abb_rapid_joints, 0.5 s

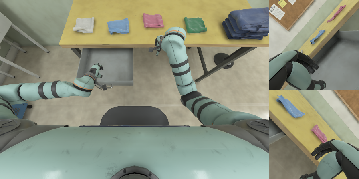R joints 34 13 -16 114 40 -116 67, 527 -134 891, 11 0 -99, 99 0 11, 50, tips 13 8 105, 18 71 105, 3 71 106. L joints 37 67 -69 138 17 -91 120, 407 208 826, 33 0 -94, -94 1 -33, 30, tips 13 -18 105, 18 -61 105, 3 -61 105. Torso joints 228. Base. Head 0 63. Camera 126 1 1323, 32 0 -95, 0 -100 0
T_ROB_R: MoveAbsJ [34.0,13.1,-16.0,114.3,40.4,-116.3,66.6], vmax, fine, tool0;
T_ROB_R: g_MoveTo 50.3;
T_ROB_R: Set_thumb [13.0,7.8,104.7];
T_ROB_R: Set_index [18.1,70.8,105.2];
T_ROB_R: Set_middle [3.4,70.6,105.6];
T_ROB_L: MoveAbsJ [37.2,67.3,-69.1,138.3,16.6,-90.9,119.9], vmax, fine, tool0;
T_ROB_L: g_MoveTo 29.8;
T_ROB_L: Set_thumb [12.8,-18.4,104.7];
T_ROB_L: Set_index [18.2,-60.7,105.4];
T_ROB_L: Set_middle [3.0,-60.8,104.7];
Set_torso [227.8];
Set_base [0.0,0.0,0.0];
Set_head [-0.1,63.0];

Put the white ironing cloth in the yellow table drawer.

T_ROB_R: MoveAbsJ [36.9,13.2,-17.9,108.9,37.4,-111.2,66.0], vmax, fine, tool0;
T_ROB_R: g_MoveTo 50.5;
T_ROB_R: Set_thumb [13.1,7.6,104.7];
T_ROB_R: Set_index [18.1,70.5,105.5];
T_ROB_R: Set_middle [3.5,70.7,105.5];
T_ROB_L: MoveAbsJ [52.3,65.2,-64.3,128.8,41.3,-86.9,110.0], vmax, fine, tool0;
T_ROB_L: g_MoveTo 30.0;
T_ROB_L: Set_thumb [12.5,-17.7,104.5];
T_ROB_L: Set_middle [2.5,-60.5,104.8];
Set_base [-0.1,0.0,0.0];
Set_head [-0.1,62.9];
